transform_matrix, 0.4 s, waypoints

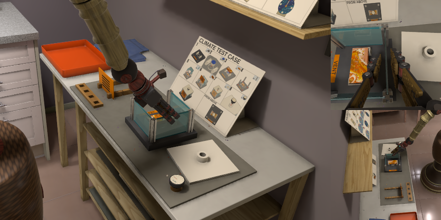R 692 113 129, 67 1 -75, 1 -100 0, 23. Camera 86 -856 836, 44 73 -52, 88 -48 7
matrix: 0.746 0.011 0.666 0.692 0.007 -1.000 0.008 0.113 0.666 -0.001 -0.746 0.129; gripper: 0.023

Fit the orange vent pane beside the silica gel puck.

matrix: 0.761 0.116 0.638 0.684 0.088 -0.993 0.075 0.140 0.643 -0.001 -0.766 0.199
